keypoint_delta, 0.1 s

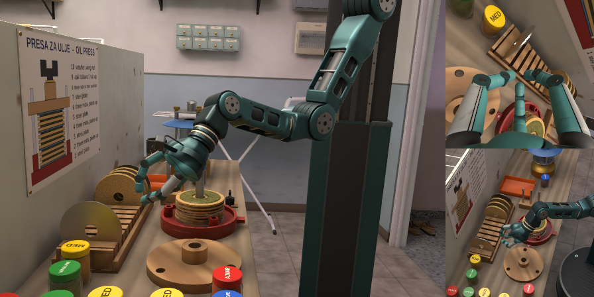R -149 256 766, -71 70 8, -16 -27 95, 18, tips 0 -17 152, 15 9 153, -15 9 153. Base. Camera 374, 1 20 98, 100 -4 0

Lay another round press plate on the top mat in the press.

R470504487497495490503507484t500500500i500500499m500500499 B500500500
